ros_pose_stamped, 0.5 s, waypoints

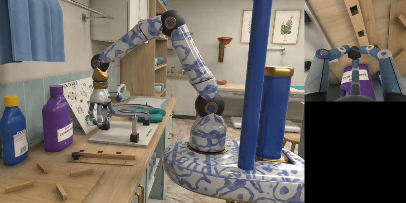R 506 -8 146, 1 0 -100, 70 71 1, 27, tips 0 -23 146, 16 10 145, -19 12 146. Base. Camera 121 964 452, 16 -97 -20, -98 -17 2
pose: {position: {x: 0.5057, y: -0.0085, z: 0.1465}, orientation: {x: 0.379, y: 0.925, z: 0.002, w: 0.005}}
gripper: {position: 0.0268}
thumb: {thumb_x: 0.0000, thumb_y: -0.0228, thumb_z: 0.1464}
index: {index_x: 0.0160, index_y: 0.0097, index_z: 0.1450}
middle: {middle_x: -0.0192, middle_y: 0.0122, middle_z: 0.1458}
base: {forward: 0.0000, left: 0.0000, turn_left: 0.000}

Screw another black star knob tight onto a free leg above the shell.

pose: {position: {x: 0.4749, y: -0.1206, z: 0.1946}, orientation: {x: 0.258, y: 0.966, z: 0.000, w: 0.003}}
gripper: {position: 0.0127}
thumb: {thumb_x: 0.0000, thumb_y: -0.0060, thumb_z: 0.1393}
index: {index_x: 0.0013, index_y: -0.0003, index_z: 0.1371}
middle: {middle_x: -0.0022, middle_y: -0.0019, middle_z: 0.1358}
